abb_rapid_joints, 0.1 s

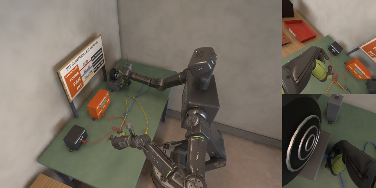R joints 42 17 -10 66 -3 -95 112, 617 -362 846, 42 21 -88, -23 -92 -33, 0, tips 17 35 106, 18 56 108, 6 45 62, -10 43 56, -22 42 51. L joints 45 89 -46 129 57 -40 124, 476 282 1081, 46 -75 -48, -74 -62 26, 12, tips 17 -28 106, 17 -66 108, 6 -44 74, -10 -40 66, -22 -39 59. Torso joints 434. Base. Camera 235 816 1963, 12 -70 -70, -98 -18 1
T_ROB_R: MoveAbsJ [42.4,16.6,-9.5,66.3,-3.3,-94.9,111.5], vmax, fine, tool0;
T_ROB_R: g_MoveTo 0.3;
T_ROB_R: Set_thumb [17.0,35.4,105.9];
T_ROB_R: Set_index [18.5,56.4,108.3];
T_ROB_R: Set_middle [6.4,45.0,62.5];
T_ROB_R: Set_ring [-10.0,43.4,55.5];
T_ROB_R: Set_little [-22.2,41.8,50.6];
T_ROB_L: MoveAbsJ [45.3,89.1,-45.5,129.1,56.9,-39.9,123.7], vmax, fine, tool0;
T_ROB_L: g_MoveTo 12.4;
T_ROB_L: Set_thumb [17.2,-27.6,106.2];
T_ROB_L: Set_index [17.2,-66.5,108.0];
T_ROB_L: Set_middle [6.1,-43.5,74.2];
T_ROB_L: Set_ring [-9.7,-40.3,65.9];
T_ROB_L: Set_little [-21.5,-38.6,59.0];
Set_torso [434.0];
Set_base [0.0,0.0,0.0];

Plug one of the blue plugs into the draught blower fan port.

T_ROB_R: MoveAbsJ [43.8,16.5,-9.5,63.8,-3.5,-93.6,111.4], vmax, fine, tool0;
T_ROB_R: g_MoveTo 0.0;
T_ROB_R: Set_thumb [22.1,58.8,89.0];
T_ROB_R: Set_index [23.5,35.1,92.1];
T_ROB_R: Set_middle [6.3,45.0,62.4];
T_ROB_R: Set_ring [-10.2,42.7,56.1];
T_ROB_R: Set_little [-21.9,41.8,50.6];
T_ROB_L: MoveAbsJ [45.3,88.8,-45.5,128.9,56.9,-40.1,123.6], vmax, fine, tool0;
T_ROB_L: Set_thumb [17.2,-27.5,106.9];
T_ROB_L: Set_index [16.9,-66.4,107.9];
T_ROB_L: Set_middle [6.1,-43.4,73.8];
T_ROB_L: Set_ring [-9.7,-40.3,66.1];
T_ROB_L: Set_little [-21.3,-38.6,59.0];
Set_base [0.1,-0.2,0.0];
